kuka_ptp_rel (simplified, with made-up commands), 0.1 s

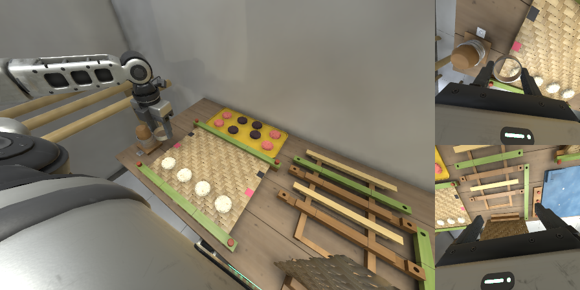R joints -24 133 42 104 -50 90 -141, 383 -265 1097, 0 0 -100, 0 -100 0, 110. L joints 58 92 -63 121 89 -85 35, 321 397 876, 0 -1 -100, 10 -100 1, 58. Torso joints 352. Base. Head 31 49. Camera 107 41 1222, 57 34 -75, 52 -85 0

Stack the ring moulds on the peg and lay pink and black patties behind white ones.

L: PTP_REL {A1 -0.20, A2 2.23, A3 0.07, A4 -2.31, A5 1.28, A6 0.49, A7 -4.30}
L: GRIP(52.2)
